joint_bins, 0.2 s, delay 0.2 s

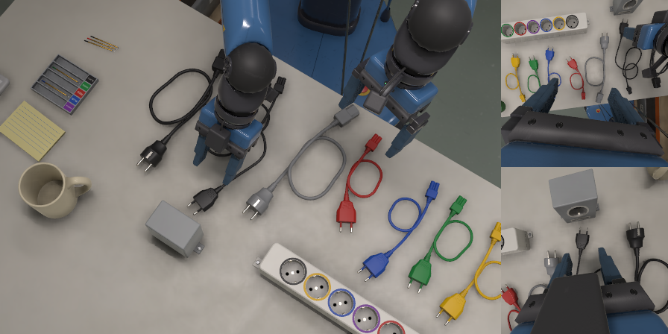R joints -20 13 69 -21 -60 45, 591 -105 877, 47 -15 -87, -32 -95 0, 52. L joints -9 5 112 6 -99 155, 510 127 1035, 29 -15 -95, -58 -81 -5, 94. Torso joints 831. Camera 908 46 1962, -29 -8 -95, -26 96 0

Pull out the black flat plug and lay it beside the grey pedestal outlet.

122 119 145 121 124 132 255 128 128 128 128 128 128 255 128
